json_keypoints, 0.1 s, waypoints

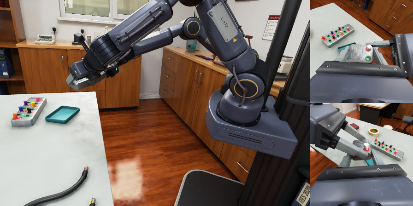R 633 315 164, 28 86 -43, 96 -26 10, 59. L 643 343 176, 75 -31 -58, -27 -95 15, 73. Camera 149 883 396, 30 -87 -40, -93 -36 9
{"right": {"points": [599.8, 211.6, 214.6, 595.0, 325.2, 159.7, 670.7, 304.9, 167.5]}, "left": {"points": [552.7, 380.0, 245.7, 630.2, 298.8, 182.9, 655.5, 386.7, 168.6]}}

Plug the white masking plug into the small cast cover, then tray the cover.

{"right": {"points": [598.8, 212.7, 214.6, 586.5, 328.5, 159.0, 677.6, 303.9, 168.6]}, "left": {"points": [551.9, 378.2, 246.4, 631.5, 303.0, 182.2, 653.5, 381.8, 170.4]}}
